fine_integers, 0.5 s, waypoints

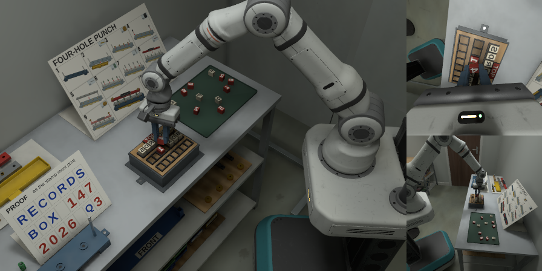R 608 -56 875, -1 14 -99, 96 -29 -5, 21. Base. Camera 440 863 1948, 3 -66 -75, -100 -5 1
60806,-5644,87536,-24272,-17968,-1189,2084,0,0,0

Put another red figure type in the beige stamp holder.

62314,-2712,86018,-26605,-13355,-1098,0,-28,0,-1
